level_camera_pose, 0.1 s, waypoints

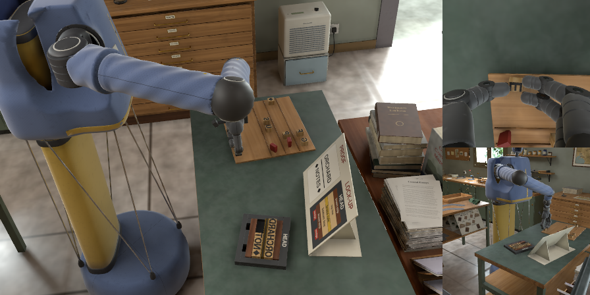R -32 1258 1489, 0 100 0, -13 0 99, 18, tips 0 -22 159, 15 19 161, -15 19 160. Camera 1289, -5 64 77, 100 7 0
R492815622500600500487500599018t500500500i500500500m500500500

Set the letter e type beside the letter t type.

R492806620501600500486500599003t500504498i500497498m500497498
